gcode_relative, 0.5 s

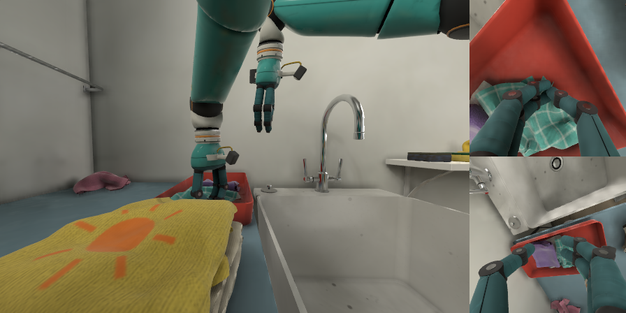R 606 -109 220, 26 -2 -97, -87 42 -24, 40, tips 0 -29 145, 12 28 147, -12 28 147. L 569 34 23, 5 -3 -100, -72 69 -6, 0, tips 0 6 145, 12 -3 147, -12 -1 146. Base. Head -3 3. Camera 194 -5 156, 100 -5 -5, -5 -100 0

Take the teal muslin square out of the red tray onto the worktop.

T1 G91 G1 X0.0 Y0.0 Z0.0 A0.0 B0.0 C0.0 S40.3
T2 G91 G1 X2.3 Y6.3 Z18.4
